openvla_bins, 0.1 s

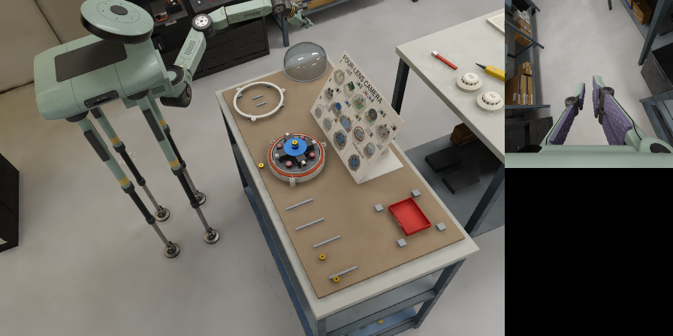R 282 -738 2068, 67 11 73, 11 96 -24, 13. Base. Camera 1312, -14 -59 -80

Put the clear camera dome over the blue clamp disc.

134 130 130 145 142 137 27 128 128 128
